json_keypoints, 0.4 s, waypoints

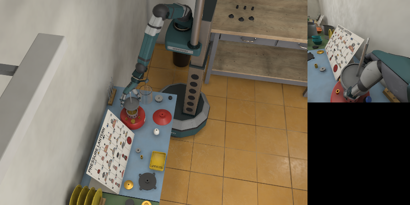R 234 643 205, -28 41 -87, 76 65 7, 96, tips 16 -9 123, 22 115 120, 3 103 128. Base. Camera -226 1664 1763, 17 -56 -81, -96 -29 0
{"arm": {"points": [266.8, 593.3, 309.4, 189.8, 605.2, 201.2, 277.5, 680.7, 209.3], "thumb": [16.1, -8.6, 123.0], "index": [22.0, 115.4, 120.0], "middle": [2.6, 103.0, 127.6]}, "base": [0.0, 0.0, 0.000]}

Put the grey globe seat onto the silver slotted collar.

{"arm": {"points": [267.1, 593.1, 246.0, 193.3, 607.9, 138.1, 274.8, 677.8, 145.8], "thumb": [15.3, -0.3, 124.5], "index": [22.0, 117.0, 119.6], "middle": [3.1, 92.1, 129.2]}}
